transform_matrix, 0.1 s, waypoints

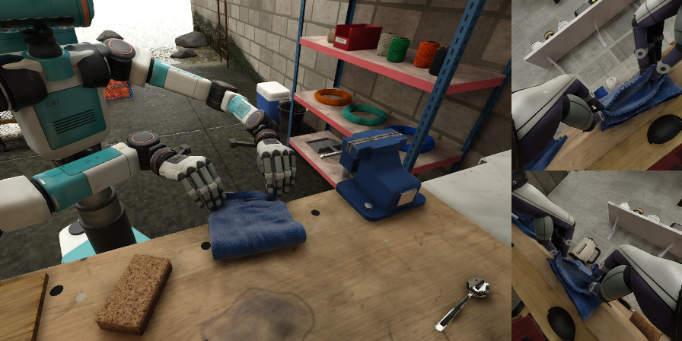R 625 -1 192, 76 -4 -64, 64 -3 76, 0, tips 15 39 123, 22 52 120, 3 52 125, -13 48 120, -28 49 106. L 704 88 188, 51 -55 -67, -46 48 -75, 0, tips 16 -40 123, 22 -54 121, 3 -48 123, -13 -48 120, -28 -50 106. Camera 914 -317 566, -44 69 -58, 84 55 2
right matrix: 0.050 0.644 0.763 0.625 0.999 -0.028 -0.041 -0.001 -0.005 0.765 -0.645 0.192; gripper: 0.000; thumb: 0.015 0.039 0.123; index: 0.022 0.052 0.120; middle: 0.003 0.052 0.125; ring: -0.013 0.048 0.120; little: -0.028 0.049 0.106
left matrix: -0.730 -0.458 0.507 0.704 -0.683 0.485 -0.546 0.088 0.005 -0.745 -0.667 0.188; gripper: 0.000; thumb: 0.016 -0.040 0.123; index: 0.022 -0.054 0.121; middle: 0.003 -0.048 0.123; ring: -0.013 -0.048 0.120; little: -0.028 -0.050 0.106

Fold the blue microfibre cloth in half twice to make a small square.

right matrix: 0.051 0.646 0.762 0.626 0.999 -0.032 -0.039 0.000 -0.001 0.763 -0.647 0.193; gripper: 0.009; thumb: 0.016 0.028 0.121; index: 0.021 0.070 0.123; middle: 0.004 0.068 0.124; ring: -0.014 0.074 0.120; little: -0.029 0.073 0.108
left matrix: -0.725 -0.460 0.513 0.705 -0.689 0.487 -0.537 0.087 -0.003 -0.742 -0.670 0.189; gripper: 0.010; thumb: 0.016 -0.027 0.121; index: 0.021 -0.070 0.123; middle: 0.004 -0.068 0.124; ring: -0.014 -0.073 0.120; little: -0.029 -0.073 0.108
